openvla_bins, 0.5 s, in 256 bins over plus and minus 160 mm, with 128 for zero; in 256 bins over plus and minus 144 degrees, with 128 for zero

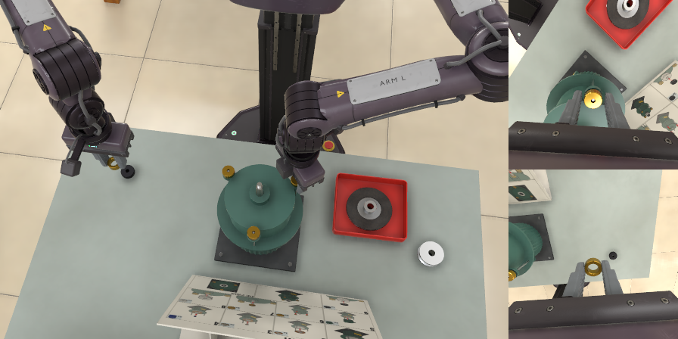R -279 -17 963, 2 43 90, -99 -13 8, 25. L 91 22 1038, 2 43 90, 47 79 -38, 34. Base. Camera 1178, -2 -43 -90

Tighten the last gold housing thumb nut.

128 128 128 128 128 128 29 128 128 128 127 118 107 37 128 128 128
